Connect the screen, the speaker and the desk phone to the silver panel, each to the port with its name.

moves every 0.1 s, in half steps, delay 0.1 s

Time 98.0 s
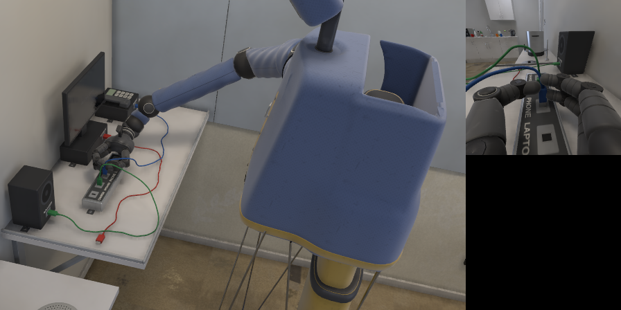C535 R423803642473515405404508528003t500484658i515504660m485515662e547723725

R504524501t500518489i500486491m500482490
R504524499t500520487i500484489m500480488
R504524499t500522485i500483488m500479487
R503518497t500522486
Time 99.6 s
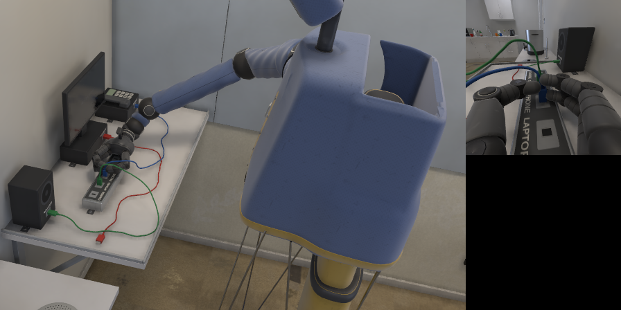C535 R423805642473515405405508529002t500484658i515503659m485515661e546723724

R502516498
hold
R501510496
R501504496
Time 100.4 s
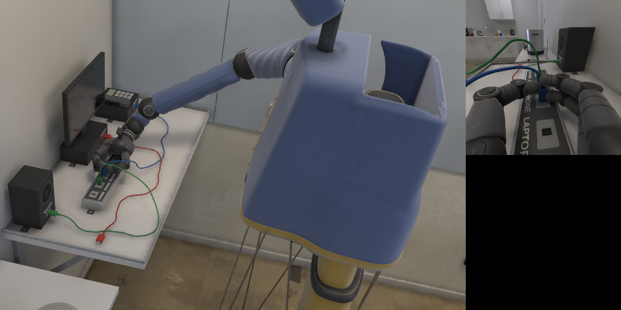C535 R423805643473515405405508529002t500484658i515503659m485515661e546724724

R502504498t500500497i500510499m500501496
Rt500490502i500519501m500510499
Rt500488502i500518501m500512499
R502500498t500488503i500518502m500511501
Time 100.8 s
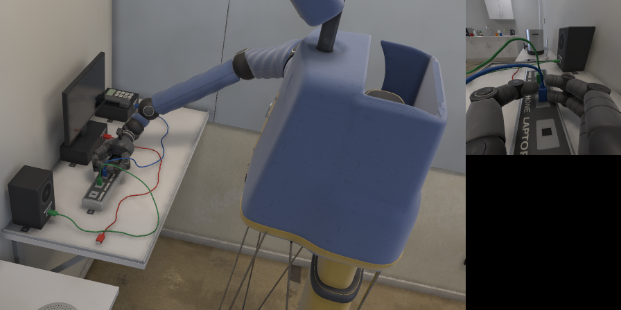C535 R423806642473515405405508529016t500479658i515515659m485520659e546724724

Rt500495500i500509501m500505500
Rt500499499m500501500
Rt500501499
Rt500501500i500499500m500499500
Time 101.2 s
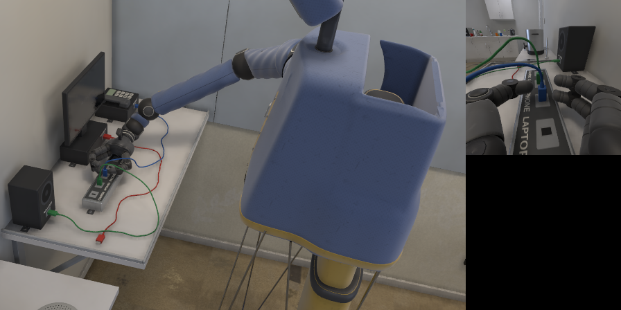C535 R423806642473515405405508529033t500471658i515527660m485527660e546724724

hold
hold
hold
hold
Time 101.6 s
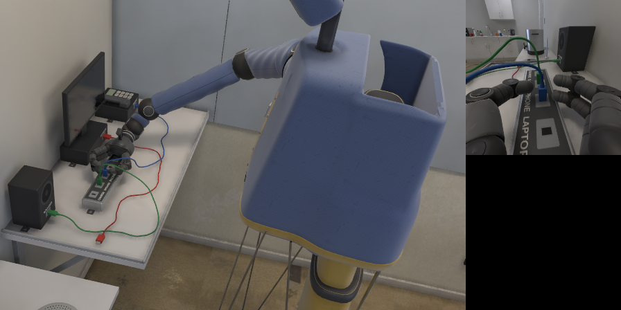C535 R423806642473515405405508529032t500472659i515526660m485526660e546724724

hold
hold
R502496502502500500500
R509494521510500498500
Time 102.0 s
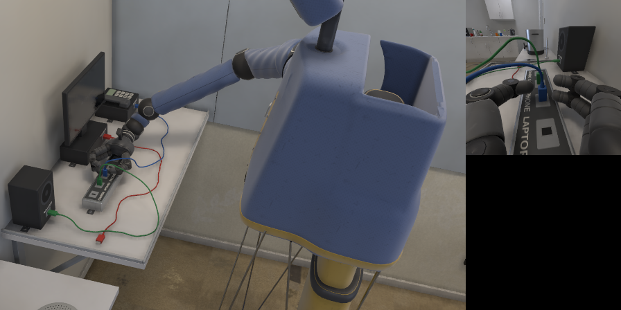C535 R423806643473515405405508529031t500472659i515526660m485526660e546723724

R516490544519500494500
R524482564529500492500
R533478575535498490500e515414540
R543472585543498489500e524398544
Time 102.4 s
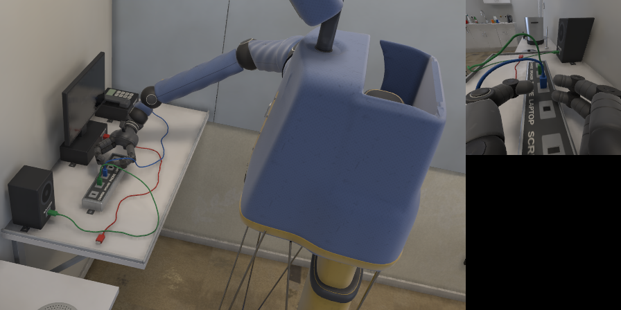C535 R428804655474534410405508530031t500472659i515526660m485526660e550710731

R550466585550500485500
R552454568556500484500
R553442546558498483500
R552430521560496483500
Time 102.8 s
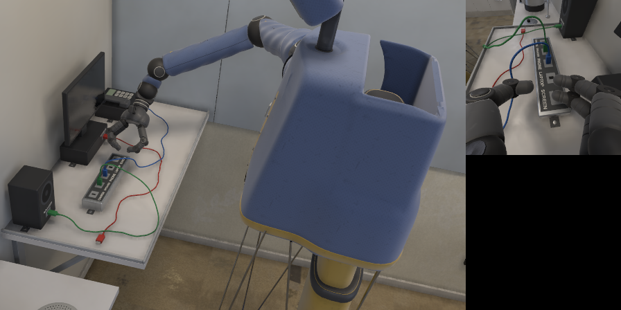C535 R438797671478567429406505534031t500472659i515526660m485526660e558690740

R548424502560494483500
R543426482557488489500e477442505
R542432468553478499500e467450501
R537446453545464509500
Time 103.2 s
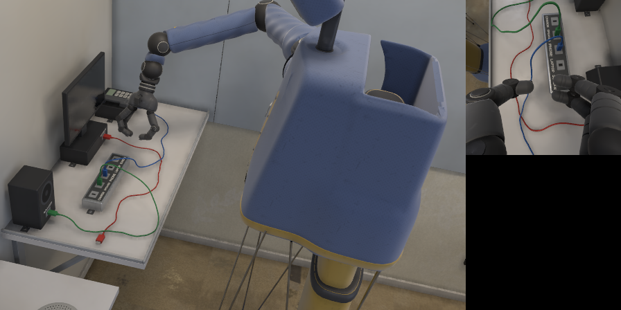C535 R447784671486589456405500530031t500472659i515526660m485526660e559680742

R528462443534456515500
R521476436527450519500
R516482435521448522500
R514486435517446521500
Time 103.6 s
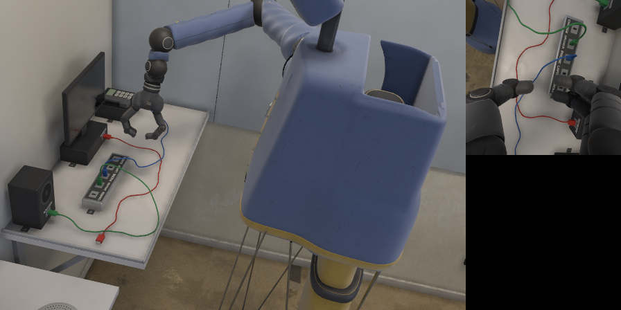C535 R453778660485595474401484497031t500472659i515526660m485526660e554675741

R514486435515446521500
R512490436516448519500
R512492436516448519500e472502492
R509494437516448519500e469502490
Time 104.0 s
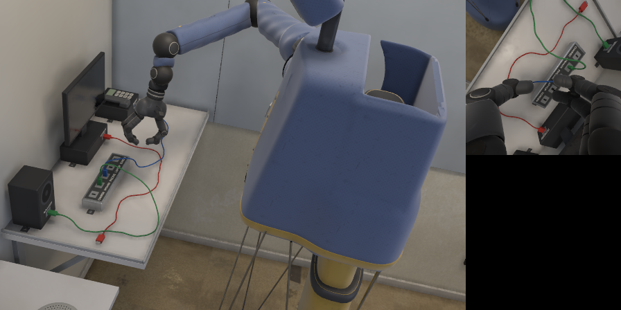C535 R455776646479596480417471453031t500472659i515526660m485526660e546676739

R507496437516446517500e467506491
R504500436518446517500e459506489
R502502436518446517500
R500502436518446515500
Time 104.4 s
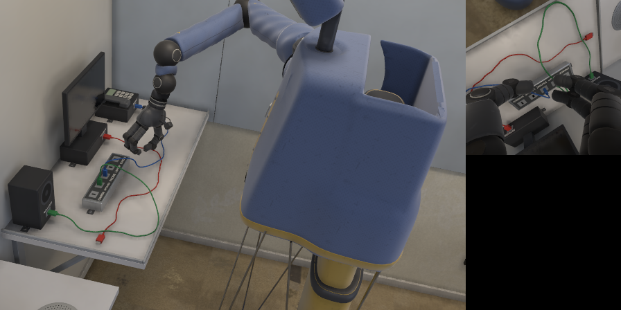C535 R456776633474595482446471421031t500472659i515526660m485526660e536677736

R500504436517446513500
R496508437517446511500
R494512438517446511500
R493514438518444508500e436510469
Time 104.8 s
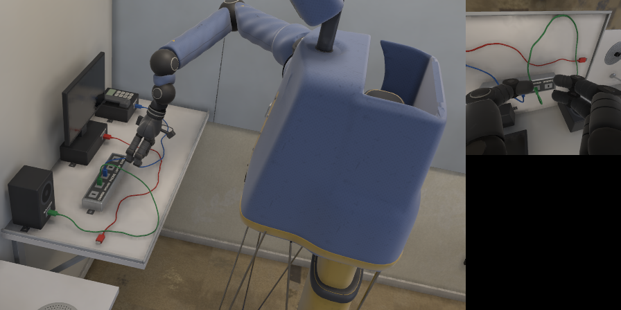C535 R455778622473595484479478405031t500472659i515526660m485526660e526679732

R491514439518444508500e435508465
R488516437518446506500e432510462
R486520438517446504500e434516459
R482524438517444502500e432516453
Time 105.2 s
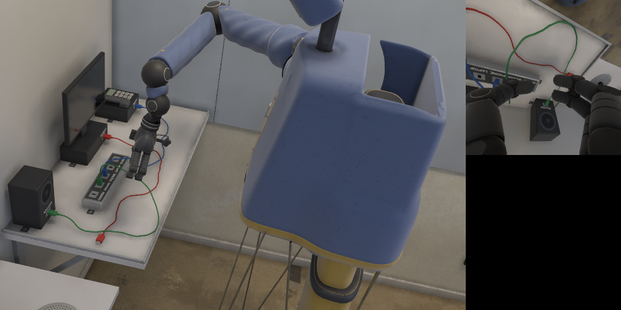C535 R452782610475596485520490403031t500472659i515526660m485526660e511681723

R480526439515442501500e433510449
R478528439514444499500
R476530440514444499500
R474532440514442497500
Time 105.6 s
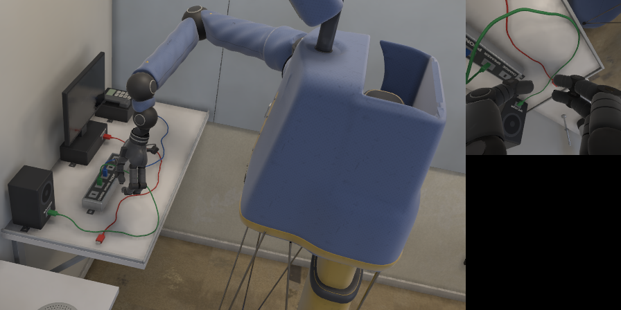C535 R447789596482597487563501422031t500472659i515526660m485526660e491684708

R471534443513444493500
R471536441512444491500
R471538441512444491500
R471542443513446493500e432502413
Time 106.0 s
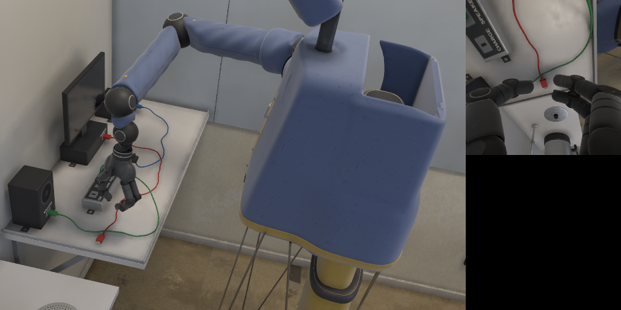C535 R442796585492599489587502450031t500472659i515526660m485526660e480686696

R472546449511450494500e434486414
R482546463509466496500e448478432
R491542479505482497500e473496459
R498524492502492500500e493506487
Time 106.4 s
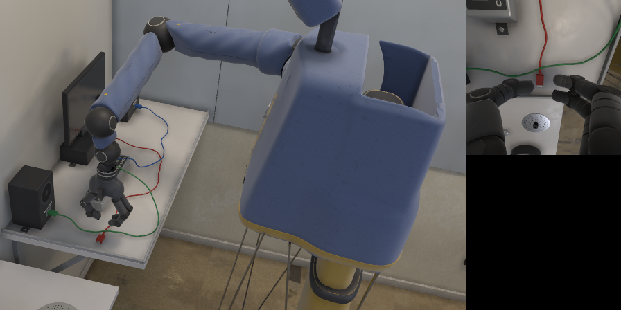C535 R436806577499600496598500479031t500472659i515526660m485526660e466685678

R504510499e502508502
R502500500e503504503
Re500500500
hold
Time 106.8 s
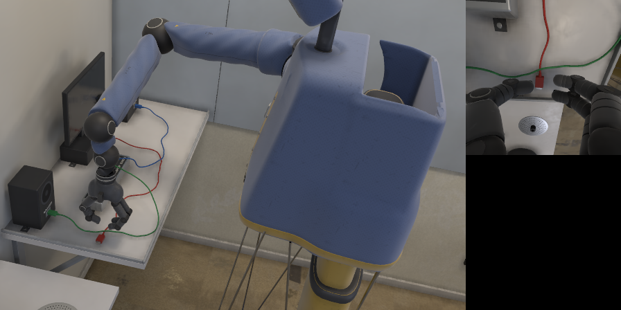C535 R436809577499600496598500481031t500472659i515526660m485526660e465685676

hold
R492506481500502500500
R482518467500504500500
R482540465500504500500
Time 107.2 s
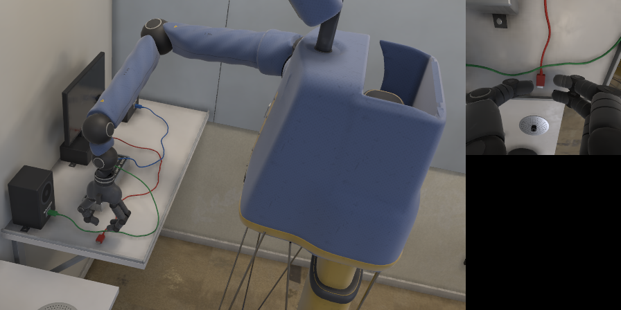C535 R435810574499600496598500480031t500472659i515526660m485526660e464685675

R488556474500504502500
R497556486
R502540498
R505520511
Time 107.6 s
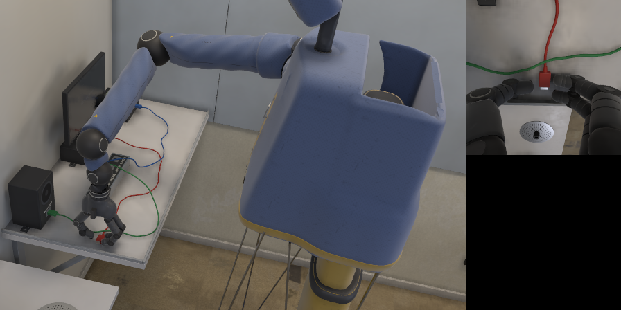C535 R432822570499600496598500478031t500472659i515526660m485526660e463694668

R507504521
R508500527500500500500i500501501
R508500527
R506502517
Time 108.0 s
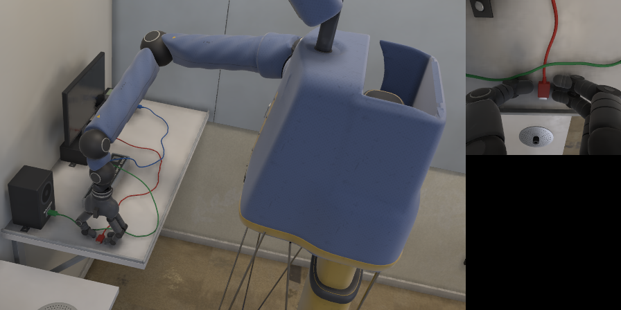C535 R434823575499600496598500478031t500472659i515525659m485526660e465694673

Ri500502501
R502502500
hold
Ri500503502
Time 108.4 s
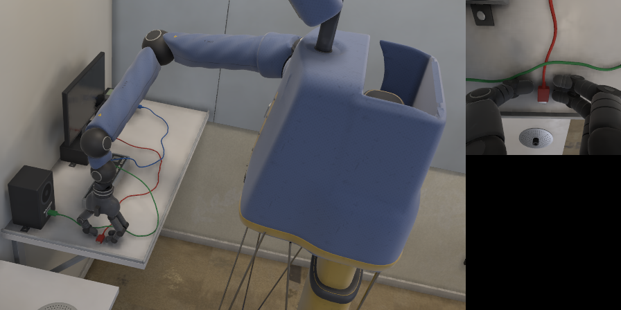C535 R434823576499600496598500478031t500472659i515525659m485526660e465694673

hold
Rt500504500i500498502m500496500
Rt500505500i500496501m500495500
R500500500500498500500
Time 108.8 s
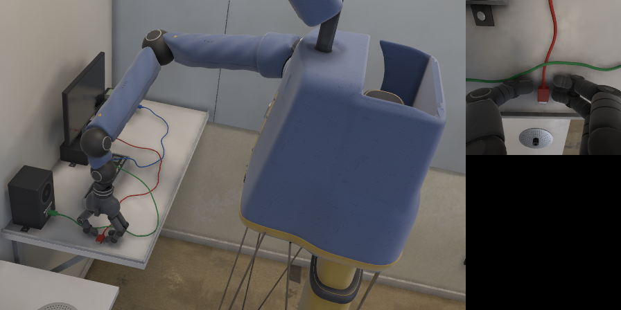C535 R434823576499600496598500478028t500474659i515524659m485524660e465694673

R500498500t500503500i500496501m500495500
Rt500503500i500496501m500495500
Ri500496501m500495500
Rt500503500i500496500m500499500
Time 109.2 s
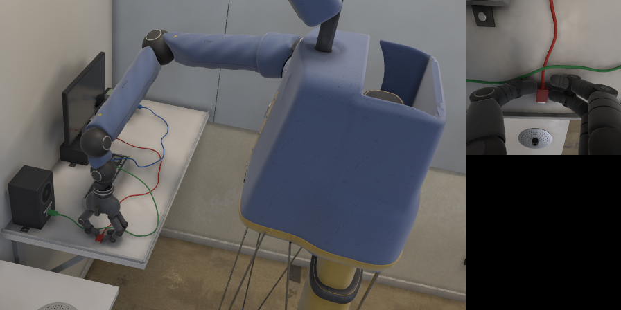C535 R434823577499600496598500479018t500478659i515519660m485519660e465694673

Rt500498500i500496501m500501500
Ri500495501
hold
Ri500495500
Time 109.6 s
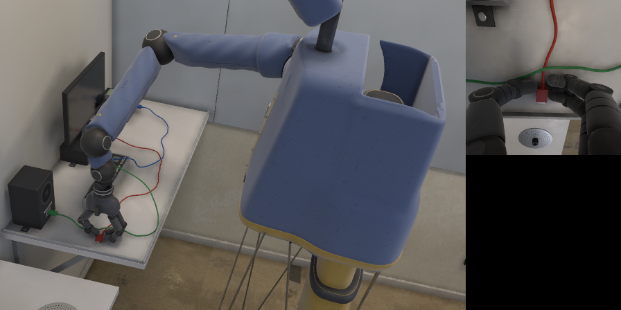C535 R434823577499600496598500479017t500477659i515513660m485520660e465694674

Ri500495500
Ri500495500
Ri500495500
Ri500495500
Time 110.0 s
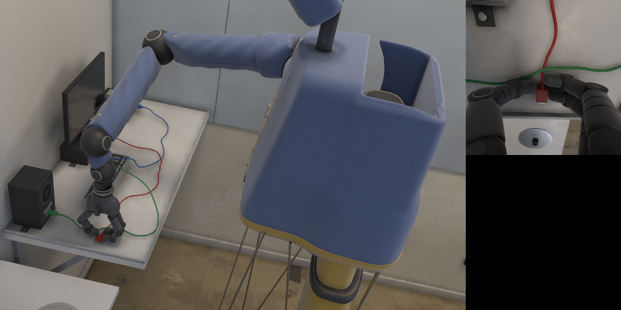C535 R434823577499600496598500479014t500477659i515508660m485520660e465694674

Ri500495500
Rt500506499i500498499m500497499
Rt500514494i500493495m500490495
Rt500522488i500487491m500483491
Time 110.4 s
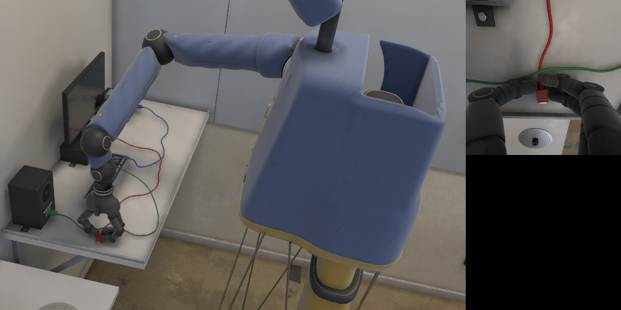C535 R434823577499600496598500479011t500479658i515504659m485519660e465694674

Rt500518490m500484493
Rt500514492i500491495m500487495
Rt500516491i500490495m500485494
Ri500490494
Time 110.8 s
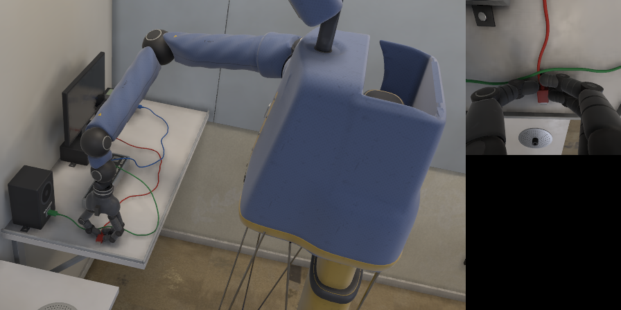C535 R434823577499600495598500479007t500481659i515503659m485519660e466694674

hold
Rt500518490i500488493m500483493
R502500498
Rt500518489m500483492
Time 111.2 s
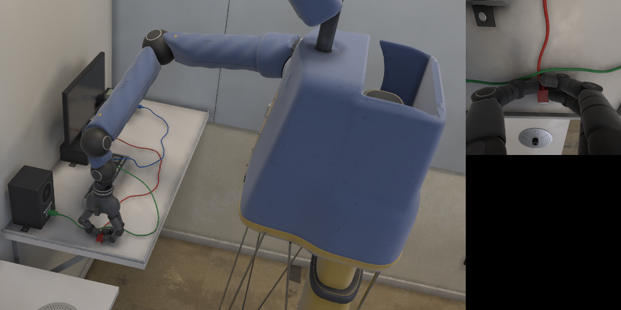C535 R434823577499600495598500479007t500481659i515502659m485519661e466694674

R502496498t500520487i500486491m500481491
R502490498t500522486i500485490m500479490
R502480498e497484503
R502472498t500519488i500488492m500482491
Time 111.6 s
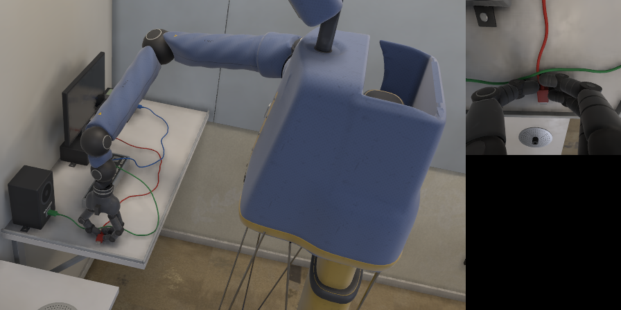C535 R434822577499600495598500479006t500481659i515502659m485518661e466694674

R502462498t500518489i500489493m500483492
R502458498
R500470498
hold
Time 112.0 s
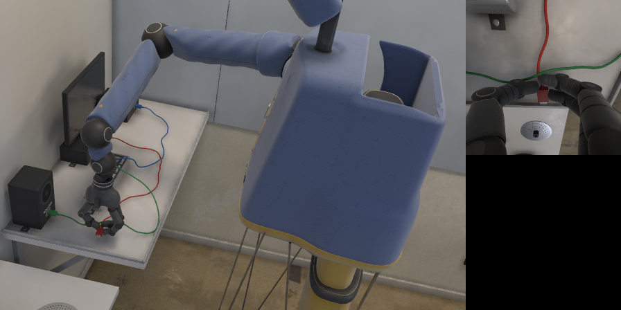C535 R434814577499600496598500479006t500481660i515502659m485518661e465689675

hold
hold
hold
hold
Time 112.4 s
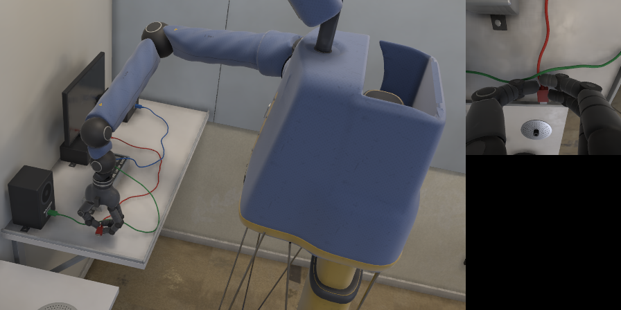C535 R434814577499600496598500479006t500481660i515502659m485518661e465688675

R508480500496512499500
R515460503489524498500
R520440506483536496500
R525430509478546493500t500519488i500488492m500482491
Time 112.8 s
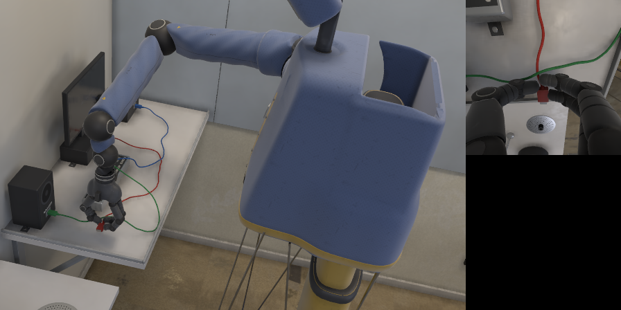C535 R436809577499600491595498468006t500481660i515502659m485518661e467688679

R525426513475552491500t500521487i500486491m500480490e567492590
R527428519475552489500t500523485i500484490m500479489e573492590
R526436527475552487500t500524484i500484489m500478488e581496589
R526446533474552485500
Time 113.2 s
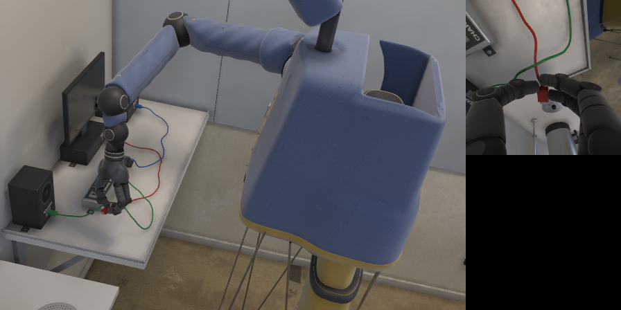C535 R442792581499596472573482434006t500482660i515501659m485518661e484685701

R526454545473550481500
R527462556474548477500
R526472564474548475500
R526480570474546475500
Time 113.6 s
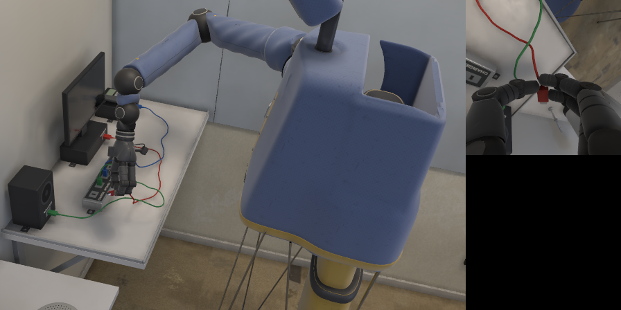C535 R447785590499591457545462419006t500482660i515501659m485518661e500687715

R529486574474546475500
R527486576474546473500e625500565
R525488576473544471500
R522490579473544469500
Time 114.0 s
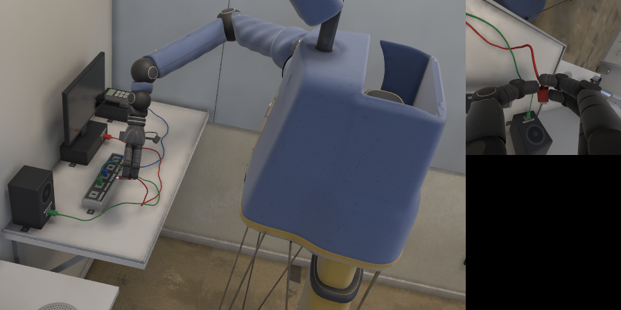C535 R452781606498581442507442419006t500482660i515501659m485518661e525688729

R522494581475542469500
R519494584474540467500
R517496584474538465500
R513498587473536463500e574492519
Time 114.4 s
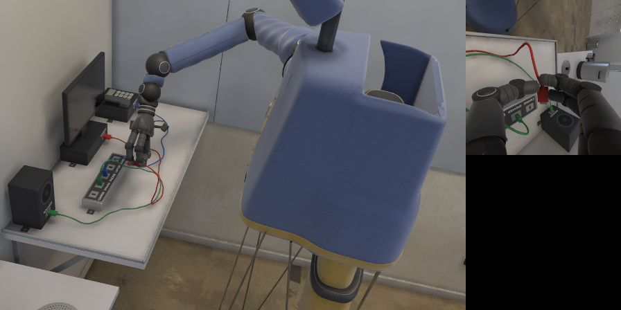C535 R456780625496568427465430438006t500482660i515501659m485518661e552688739

R511502588473534461500e560494513
R507502587473532459500e547498508
R507506589472530457500
R504506591472528457500
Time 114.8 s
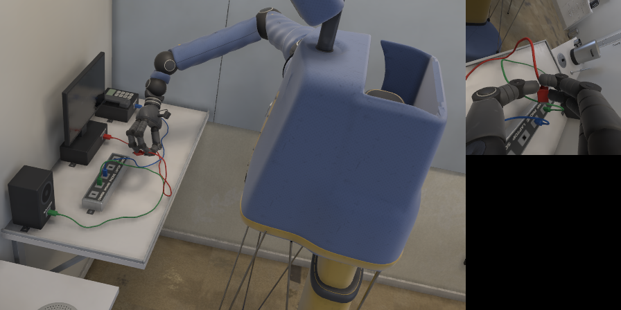C535 R458780645495553415432436464006t500482660i515501659m485518661e563687741

R503508589472528457500
R501508588472526457500
R501510586472526457500
R494510583472524455500
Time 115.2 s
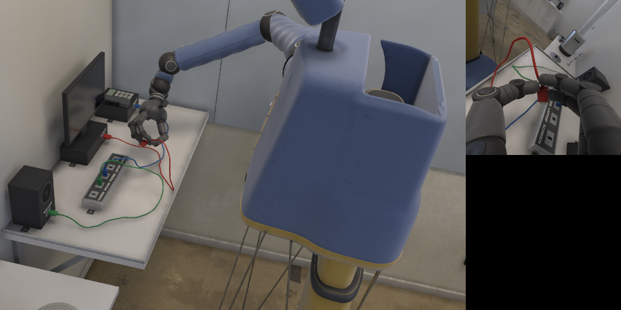C535 R458781664491537407410458492006t500482660i515501659m485518661e567690741

R477518573472522455500
R454524559472522455500
R428534536474516457500
R407538516475512460500e376556458
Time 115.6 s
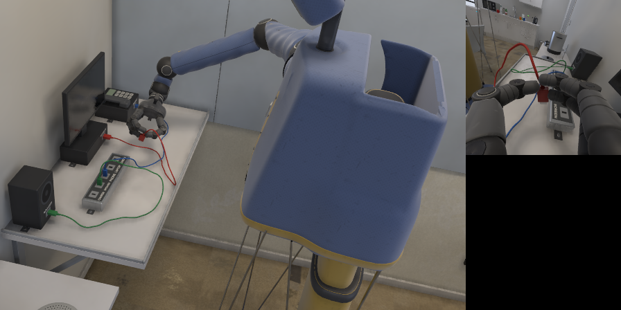C535 R451785677486523404402486511006t500482660i515501659m485518661e563697739

R401540489481508467500
R412540472487506476500
R440532460493502487500
R466522458497502497500
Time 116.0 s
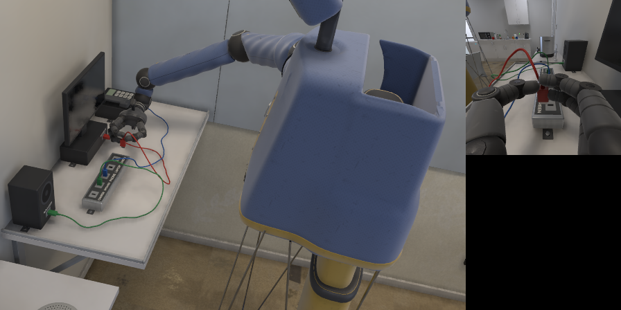C535 R432794676485512402402510516006t500482660i515501659m485518661e540708729

R485510470500502500500
R497504484
hold
hold
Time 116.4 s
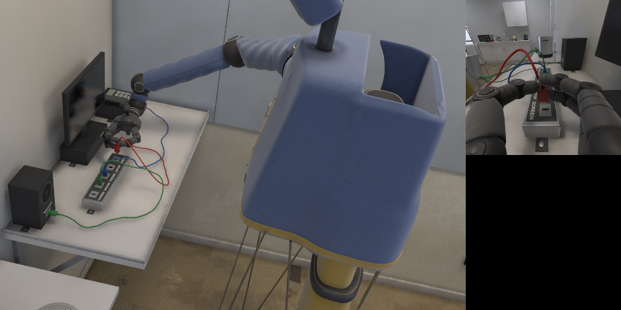C535 R429796672485511402402511516006t500482660i515501659m485518661e535713726

hold
Rt500521486i500486491m500480490
Rt500520487i500487491m500481490
Rt500522485i500486490m500479489
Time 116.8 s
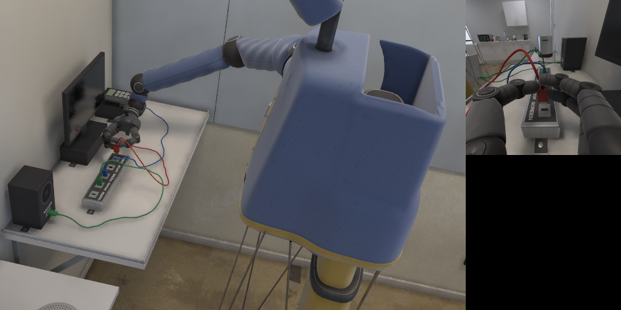C535 R429797672485512402402511516006t500482660i515501659m485518661e535713726

R503496495
Rt500519488i500488492m500482491
Rt500518489i500489493
hold
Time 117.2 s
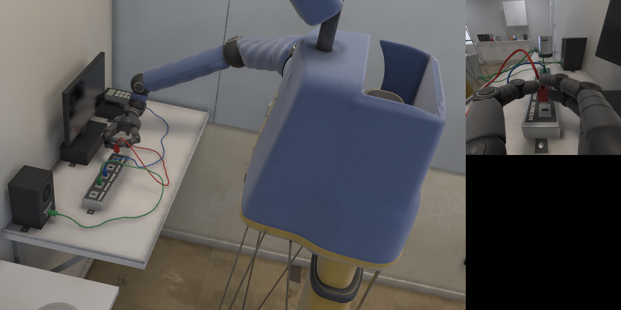C535 R429797671485512402402511516006t500481660i515501659m485518661e535713726

Rm500483492
Rt500516490i500492495m500486494
Rt500515490i500493495m500487494
Rt500518489i500492495m500486493
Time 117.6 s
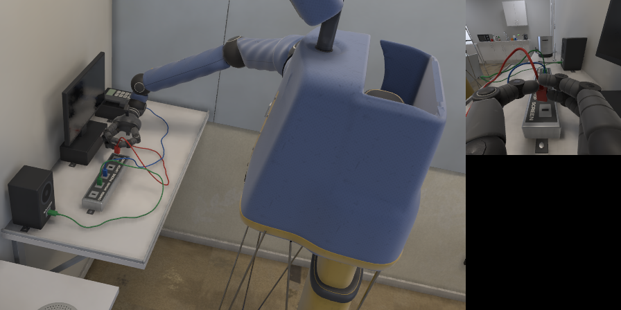C535 R429796671485512402402511516005t500481661i515501659m485517661e536713726

Rt500520487i500490493m500484491
Rt500522485i500488492m500482490
Rt500524484i500486491m500480489
Rt500524483
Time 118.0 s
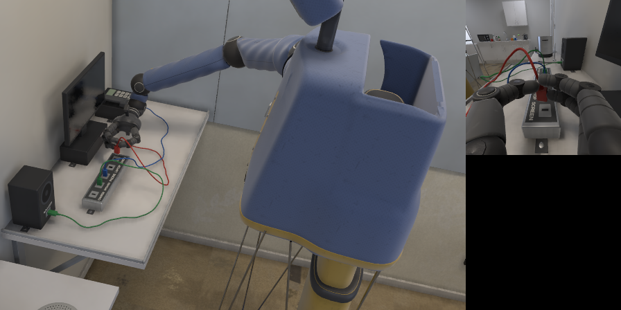C535 R429797671485512402402511516005t500481661i515500659m485517661e535713726

Rt500522485i500488492m500481490
Rt500519487i500492494m500484492
Rt500516489i500495496m500487494
Rt500515490i500496497m500488495
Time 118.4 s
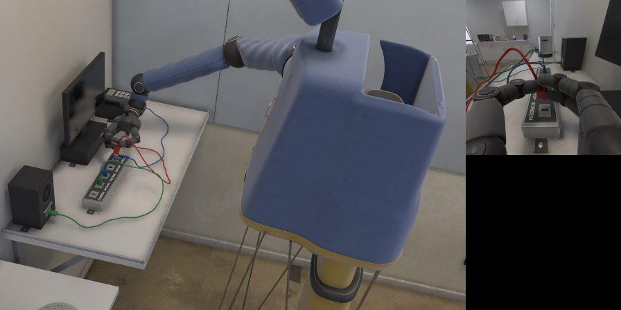C535 R429797671485512402402511516004t500481662i515499658m485516661e535713726

hold
hold
R506494507508498500500
R510494516517498502500
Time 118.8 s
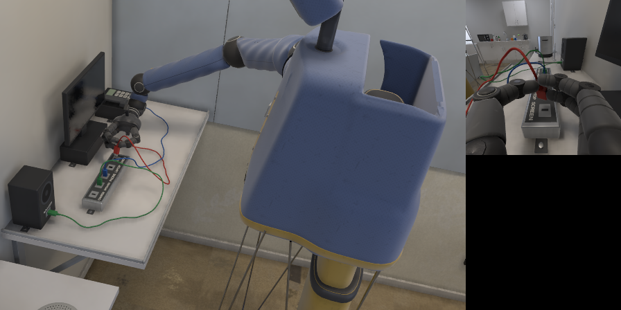C535 R429797672485513402402510516004t500481662i515500658m485516661e535712726

R512492528528496504500t500516489i500494496m500487494
R520496535533494503500t500516490i500494497
R517492541538494504500
R519494541538496504500
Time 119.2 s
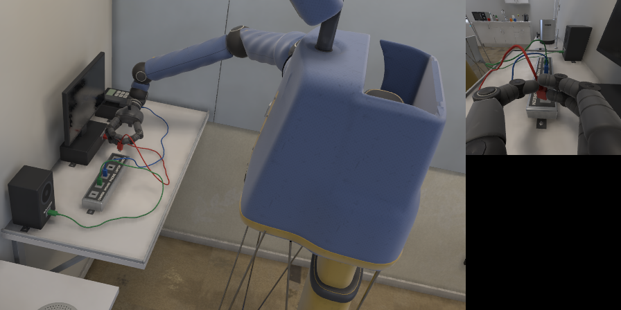C535 R432796679487531406401505515004t500481662i515500658m485516661e538704730

R519494541540494505500t500517489i500493496m500486494
R519494541540494504500t500519487i500491495m500484493
R517496539540494504500t500522485i500490493m500483491
R517498541540494504500t500524483i500488492m500481490
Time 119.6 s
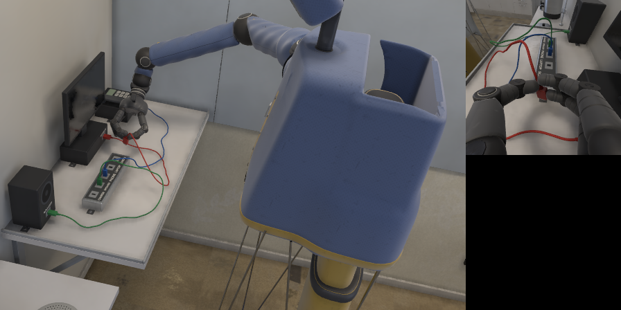C535 R436797689489558420401497511004t500481662i515499658m485516661e544690736

R519500541539492502500t500526481i500487491m500479489e504456509
R517502539539492502500t500526480i500486490m500478488e500460508
R515504540539492502500
R517508539539492502500
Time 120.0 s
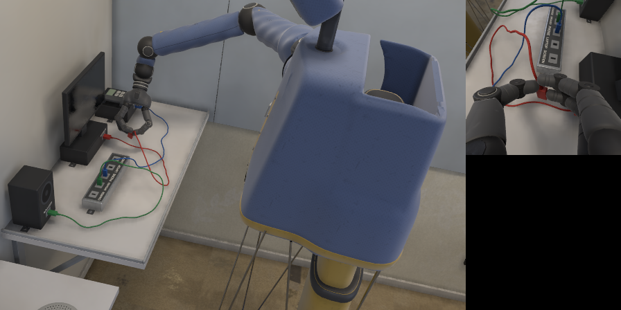C535 R439799698491576436400493506004t500481662i515499658m485516661e546683738

R517510539539490500500
R517514539539490500500
R515514540539490500500
R517516539538490498500
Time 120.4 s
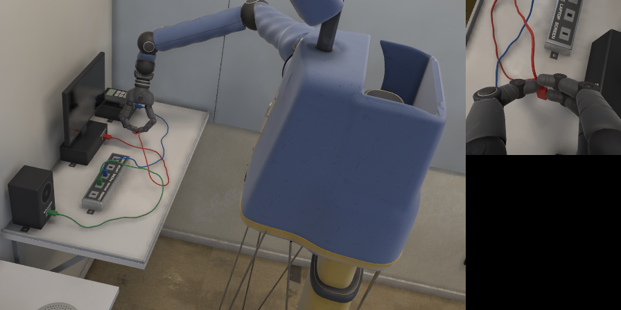C535 R443803709495592461400492496003t500481662i515499658m485516661e548678739

R515516540538490498500
R515518540538490498500e481490496
R516520537538490498500e476490495
R514520536536490498500
